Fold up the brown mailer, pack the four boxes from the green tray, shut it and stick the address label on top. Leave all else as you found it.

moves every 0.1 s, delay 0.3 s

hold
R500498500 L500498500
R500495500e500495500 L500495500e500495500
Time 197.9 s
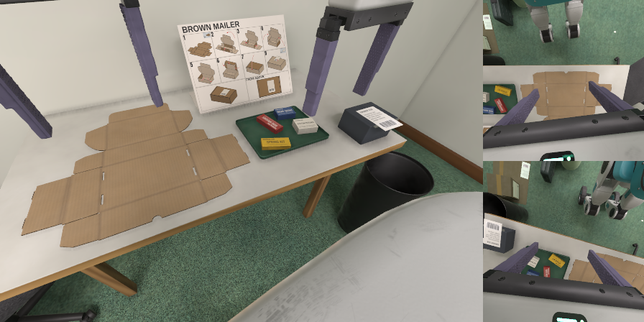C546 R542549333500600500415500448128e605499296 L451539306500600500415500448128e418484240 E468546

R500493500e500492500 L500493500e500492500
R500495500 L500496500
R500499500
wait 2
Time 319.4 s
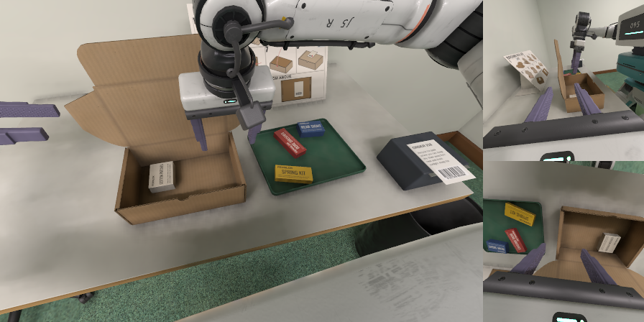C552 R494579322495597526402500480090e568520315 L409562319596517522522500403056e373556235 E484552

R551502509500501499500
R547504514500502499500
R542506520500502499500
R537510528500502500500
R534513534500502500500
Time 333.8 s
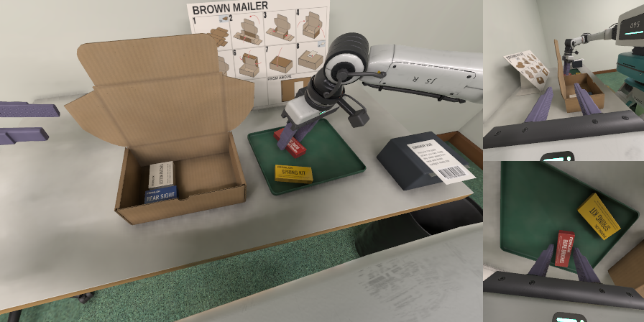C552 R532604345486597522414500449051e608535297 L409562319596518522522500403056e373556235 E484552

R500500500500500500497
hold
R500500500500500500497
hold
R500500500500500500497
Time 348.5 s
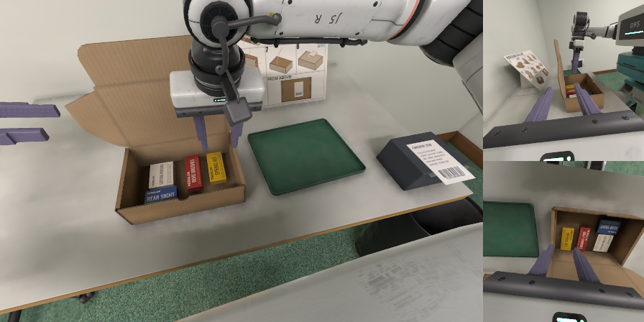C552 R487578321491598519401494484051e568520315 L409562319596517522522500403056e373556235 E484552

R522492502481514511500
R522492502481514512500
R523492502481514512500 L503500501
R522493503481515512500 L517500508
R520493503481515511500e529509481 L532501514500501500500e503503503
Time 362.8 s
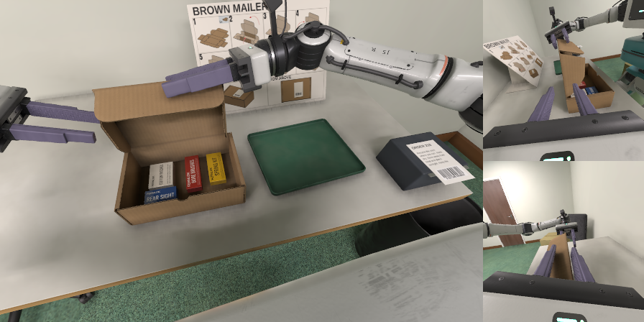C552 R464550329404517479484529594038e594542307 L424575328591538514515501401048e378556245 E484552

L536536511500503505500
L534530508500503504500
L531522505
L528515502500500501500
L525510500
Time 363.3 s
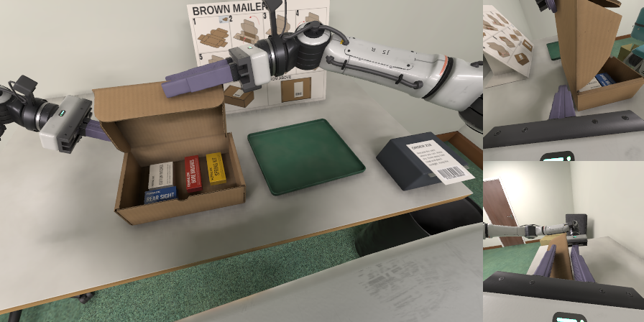C552 R464550329404517479484529594038e594542307 L439593334587548507508500400000e386560254 E484552

L525507499
R501504499503500500500 L519505499e500502500
R502505494506499501500 L508502500
R503506489510498501500
R504507486513498501500e510501494
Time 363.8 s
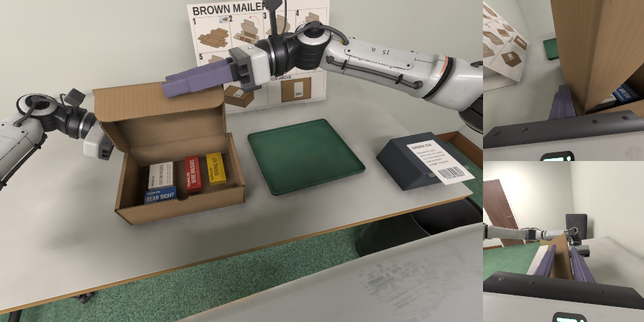C552 R464550329404517479484528595038e594542307 L454600335587550507508500400000e390565255 E484552

R505509483514498502500e511502493
R506511481516497503500e511506492
R506513480518497503500e512507491
R506514480519497503500
R506517479519496503500
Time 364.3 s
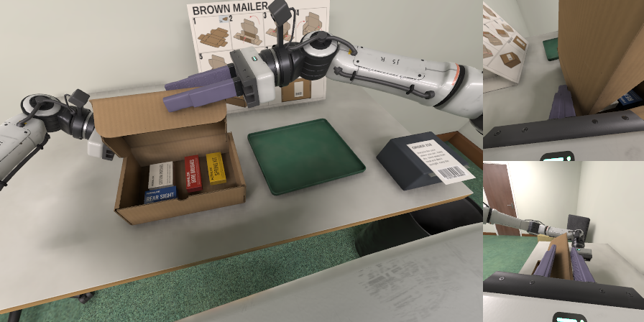C552 R465552321404517479480507598038e598544304 L455599335587550507508500400000e390564255 E484552

R506519480520496504500
R506521481520496504500
R506522483521497503500
R506523485521497503500
R505524486520496503500
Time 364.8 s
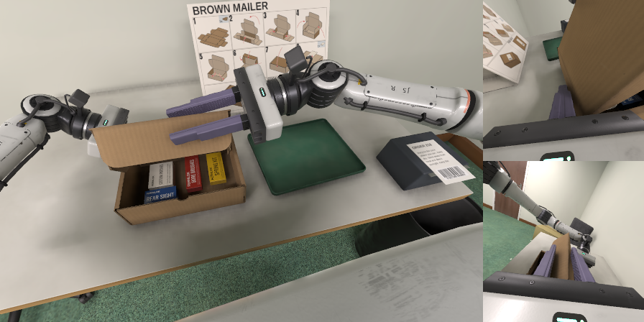C552 R468559310404516479475471592038e603549300 L455599335587550507508500400000e390564255 E484552

R504524488519496503500
R503523490518497503500
R503522492516497503500
R502520493514497503500
R502517496513498502500
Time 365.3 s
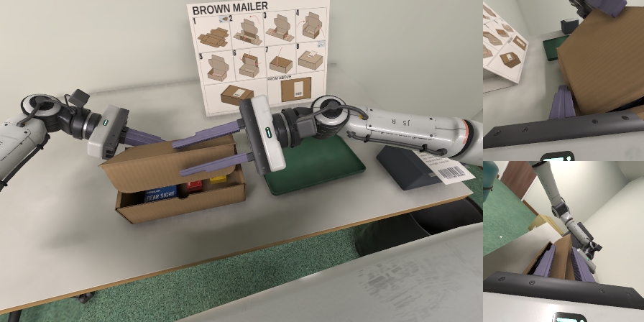C552 R470570301404517479473438574039e606557294 L455599335587550507508500400000e390564255 E484552

R501515497511499501527
R502510498503500498500e502495501
R503506497492502494500
R503503497486504491500
R504502496484504490500
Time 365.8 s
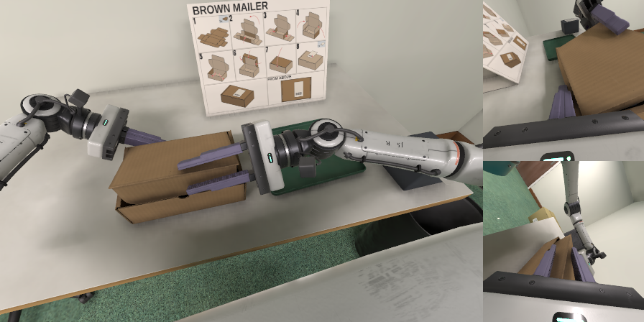C552 R471579298404517479474422557039e607563290 L455599335586550507508500400000e390564255 E484552

R504501495484504490500
R503502496485504490500
R502501496485504492500
R501501496484505494500
R500501495483505495500
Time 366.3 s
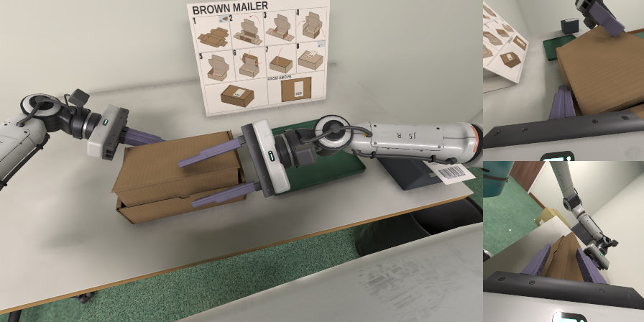C552 R473580296406528480467445577066e609554293 L455599335587550507508500400000e390564255 E484552

R499501495484505496500
R499502495485504497500
R500502496487504497500
R500503497489504497500
R499503497490503498500
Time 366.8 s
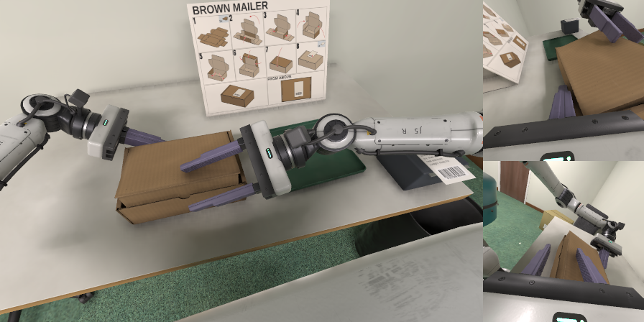C552 R473580294407531480472476593066e609549295 L455599335587550507508500400000e390564255 E484552

R499504497491502498500
R500506498493502498500
R500506499494502499500
R500506499494502499500
R499506500
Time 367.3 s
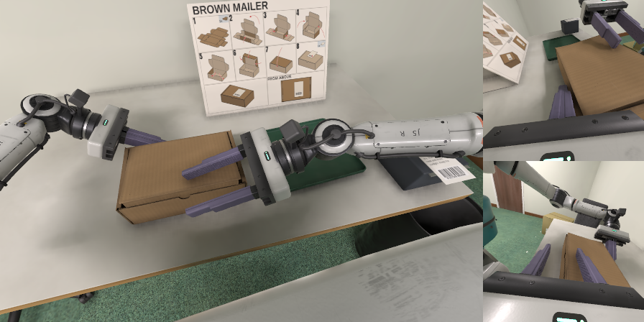C552 R472582292407531479476493597066e608548295 L455599335587550507508500400000e390564255 E484552

R499506500499501499500
R500506500
R500505500
R500504500
hold
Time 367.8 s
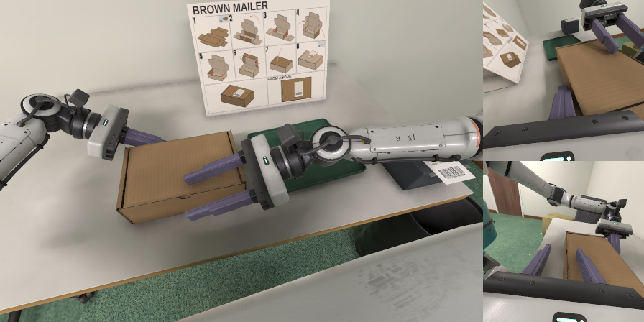C552 R472585292407531480479500598066e608549295 L455599335587550507508500400000e390564255 E484552

R501504500
hold
R501504500499500499478
R503493500496501499500 L497488501
R507476500493502499500 L493468501
R513468498488504500500 L488458497500499502500
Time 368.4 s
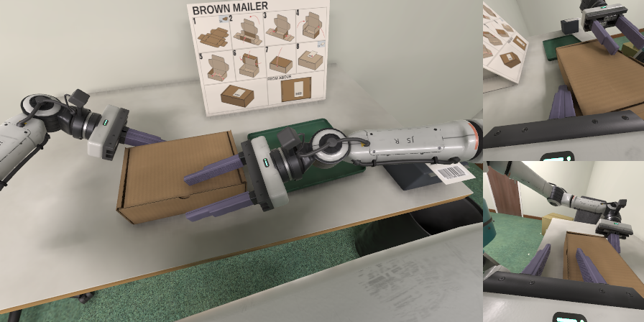C552 R472586292407530480479498598066e608550295 L455599335587550507508500400000e390564255 E484552

R522476494481508501500 L483462490499496503500
R527483493477510501500 L479472480499493505500
R527485493476510501500 L476481470498490508500
R527486494475510502500 L474487464497488509500
R529487493476510502500 L474489462497487509500
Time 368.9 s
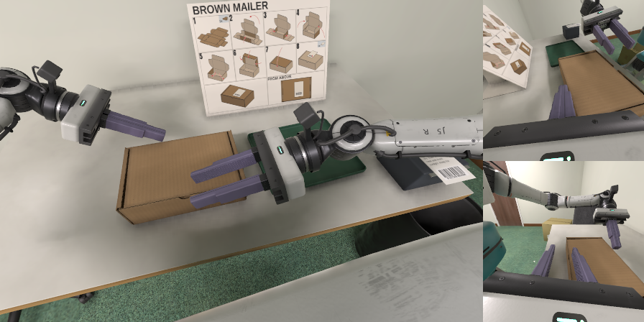C552 R480575290405526483488522597044e618544285 L449583332584553510512499401000e381556249 E484552

R533488495478509501500 L474490462497487509500
R536490499479508501500 L474490462497488509500
R540493503481507501500 L481492472498491507500
R545495506483507501500e511472453 L492496488
R550497507484507501500e506474452 L499500498
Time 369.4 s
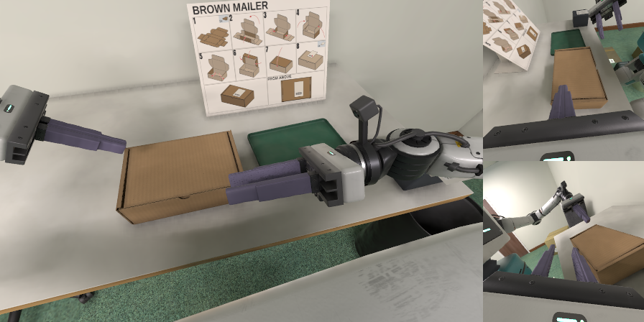C552 R497568287402518491504562579044e631534263 L434576312569567527536500407000e366546222 E484552

R553498506485506501500e502475455
R553498502486505501500e498477460
R554499501485505501500
R553499504485506501500
R552499508485506501500
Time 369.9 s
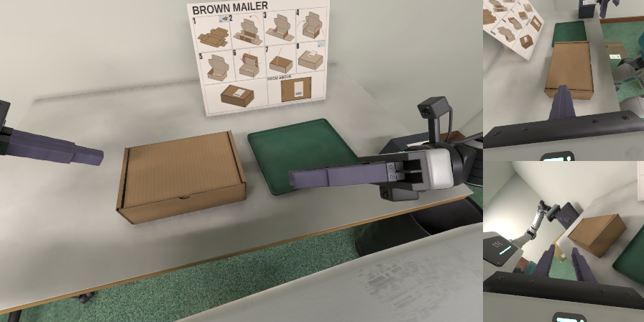C552 R520565290401515499512581557044e634522242 L431575307564571530542500409000e365544217 E484552

R551499513485505501500
R551500518485505500500
R550500521485506500500
R549500522485506501500
R549500523485505501500
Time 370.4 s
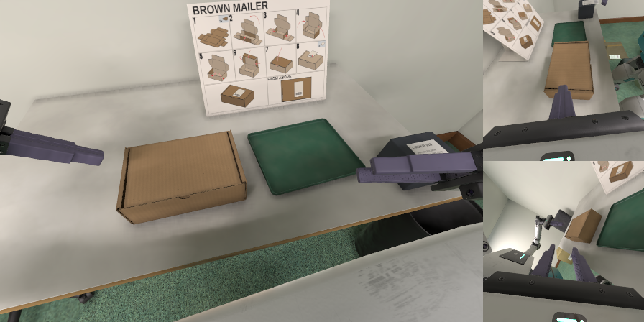C552 R549564293401514507515594531044e631512229 L431574307565571529541500409000e365544218 E484552

R549500524485506501500
R548500524485506500500
R548500524485506500500
R540507527484506501500
R527516532483507501500
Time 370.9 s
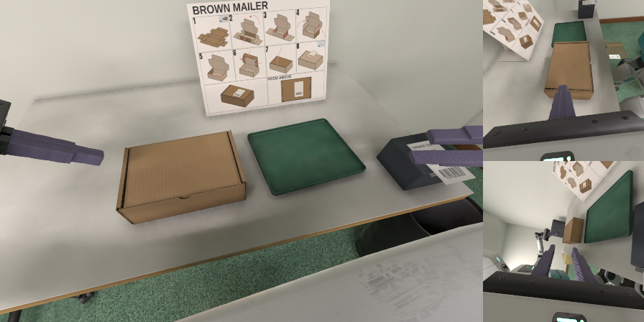C552 R577563305402515514516599502044e631511234 L431574307565571529541500409000e365544218 E484552

R514517526487505500500
R504509512
R500503503499501500500
hold
R500501500
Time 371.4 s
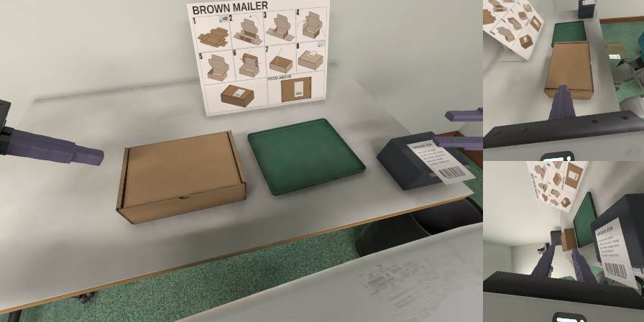C552 R595567319404519520513595473044e633517246 L431574307564571529541500409000e365544217 E484552

hold
B500500498
B500500488
B500500470
B500500454
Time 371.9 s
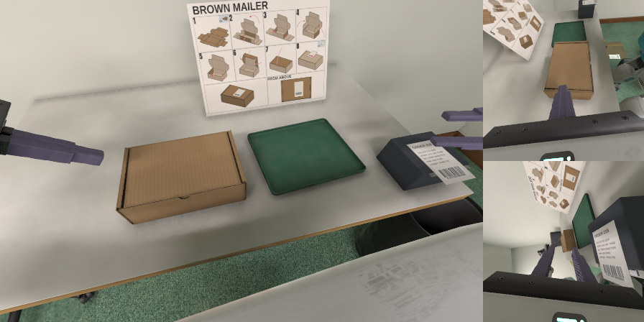C552 R595568320404519520513595472044e633518247 L431574307564571529541500409000e365544218 E484552

R502500499 L501500501 B500500446
R501500499 B500500447
B500500458
B500500476
R499500501 L499500499
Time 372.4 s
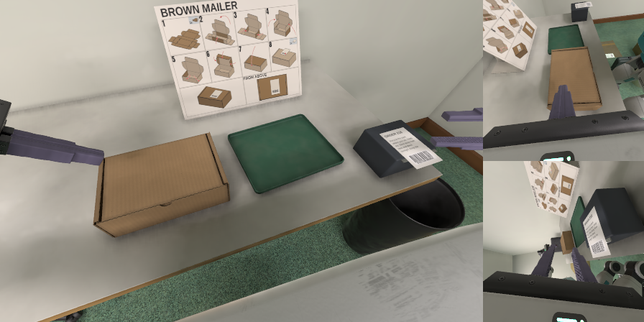C552 R595568320404519520513595472044e633518247 L431574307565571529541500409000e365544218 E484552

R498500501
hold
R500500500
hold
hold
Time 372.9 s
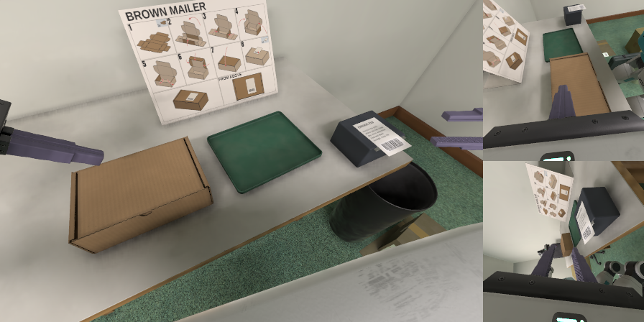C552 R595568320404519520513595472044e633518247 L431575307564571529541500409000e365544218 E484552

hold
R502520499
R503539499
R497540506
R490530513
R486519515
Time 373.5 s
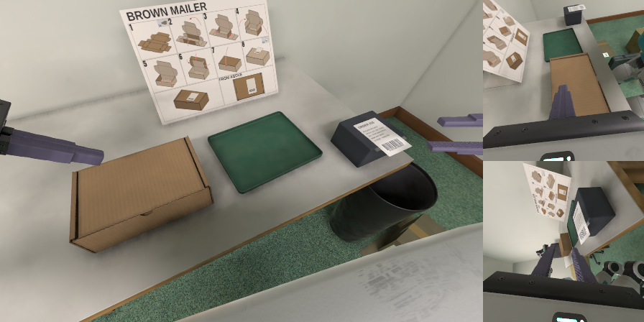C552 R596573319404519520513595472044e633519248 L431574307565571529541500409000e365544218 E484552

R487511515
R493505509
R498501503
hold
R500499500500500500460
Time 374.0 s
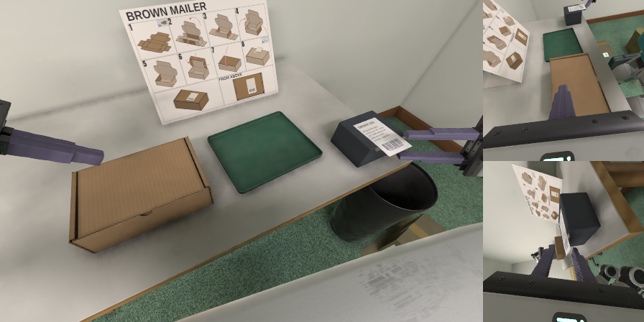C552 R590586326404519520513595472044e633528257 L431575307564571529541500409000e365544218 E484552

R500500500500500500460
R500500500500500500460
R500500500500500500466
hold
hold
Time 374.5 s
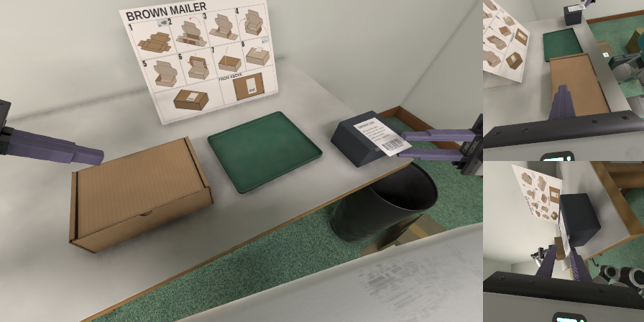C552 R590586326404519520513595472023e633528257 L431574307564571529541500409000e365544218 E484552

hold
hold
R500498500
R500486499
R500473498
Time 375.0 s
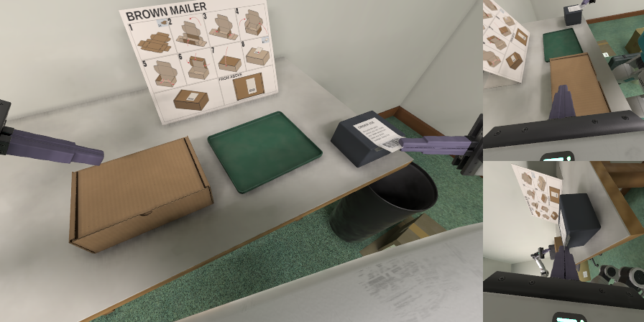C552 R590586326404519520513595472000e633528257 L431574307564571529541500409000e365544218 E484552

R497467496499500499500
R491467495498500499500
R479469491496500498500
R466472487494500498500
R457478487494500498500
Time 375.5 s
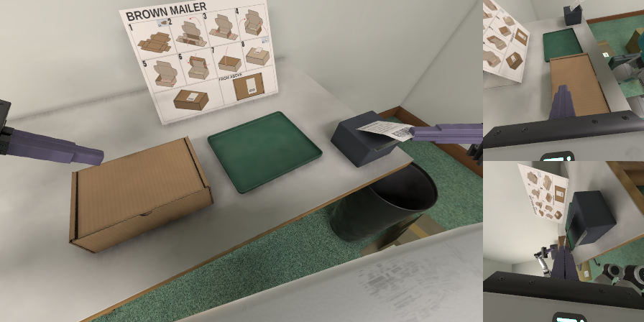C552 R589574325404520520514595471000e633523252 L431574307564571529541500409000e365544218 E484552

R452486489495500498500
R449493492496499498500
R447497494496499499500
R447499495497500499500
R446500495497500499500
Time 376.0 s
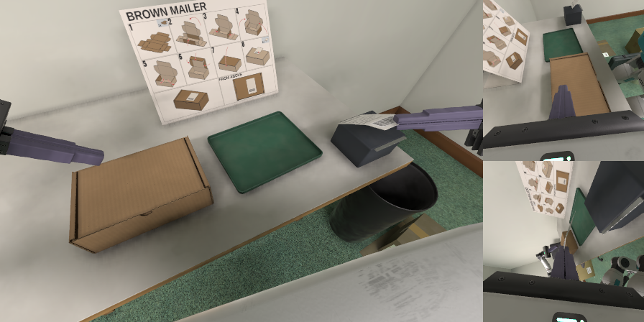C552 R568562319405526518518591462000e631511241 L431575307564571529541500409000e365544218 E484552

R446501495497500499500
R446501495497500499500
R445501495497500499500
R446501495497500498500
R450501496
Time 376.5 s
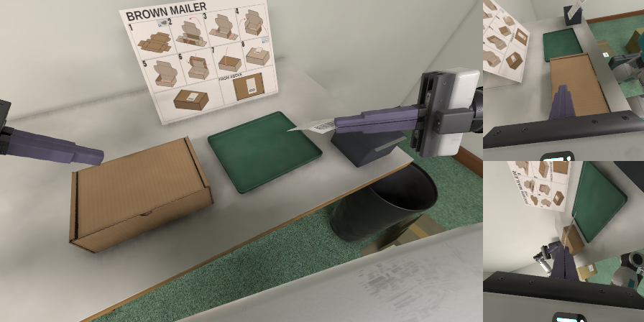C552 R535562316406530515521587456000e631511245 L431574307564571529541500409000e365544218 E484552

R454501496498500499500e499527531
R461500497497500499500e498531529
R471499498e497532522
R479500499
R482499500499501501500e496550512
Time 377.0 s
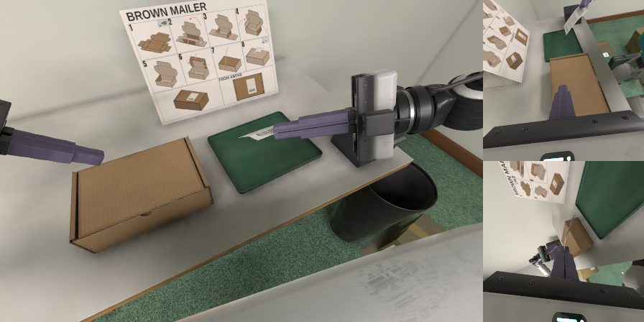C552 R511563313407533513524585453000e631520258 L431575307564571529541500409000e365544218 E484552

R482500501e490553514
R480500501499501499500e488544517
R470501498498501499500e476543528
R457501496497500499500e461553539
R448501496497500498500
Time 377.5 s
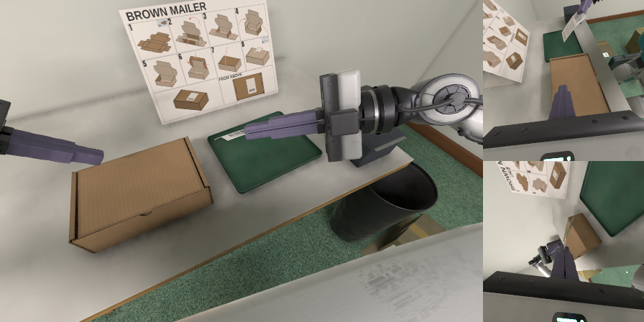C552 R498562312407534513523584451000e627548269 L431574307564571529541500409000e365544218 E484552

R446500497497501498500
R446500495497501498500
R446501494497501499500
R448505491498500499500
R450509486
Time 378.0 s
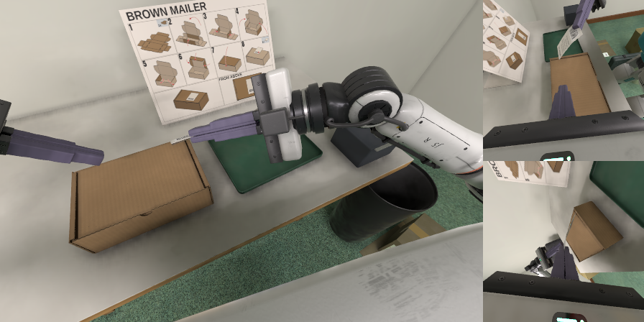C552 R473562310408536511526581447000e606568288 L431575307564571529541500409000e365544218 E484552

R466508487
R487504494e487504502
hold
hold
hold
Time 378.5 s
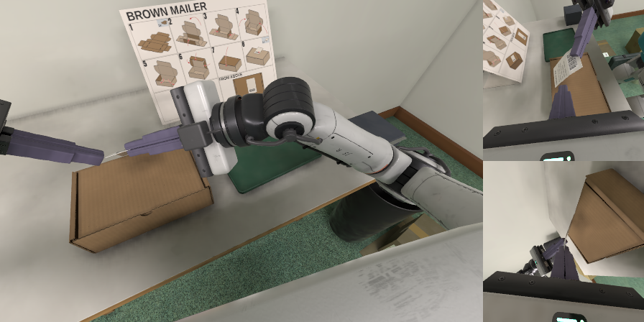C552 R450565304408538510527579445000e576578299 L431574307564571529541500409000e365544218 E484552

hold
hold
R500501501
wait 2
R503508495
R505516491
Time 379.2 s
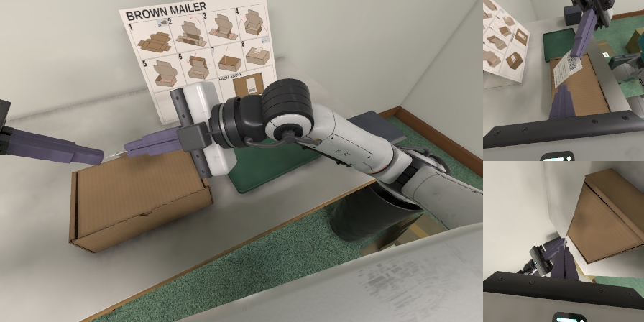C552 R450565305408538510527579445000e577578299 L431574307564571529541500409000e365544218 E484552

R505518490
R504517491 L502500501
R503517493 L512504507
R502516494 L524507512
R502516495e507505492 L529510515
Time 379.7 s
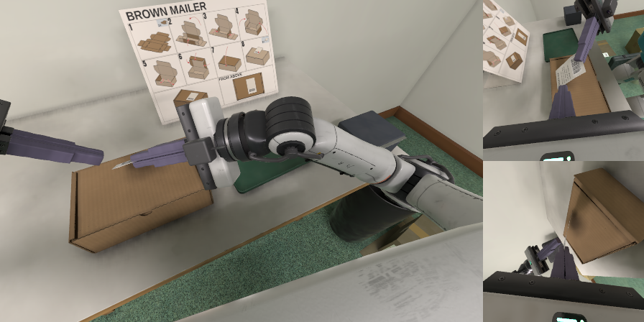C552 R451570302408538510527579445000e579581296 L431574307564571529541500409000e365544218 E484552

R503515495e508504492 L528511514
R503515495e507505491 L522516511
R502515495e506505491 L516520508
R501510497 L509519504
R501503498499500500514 L503514501
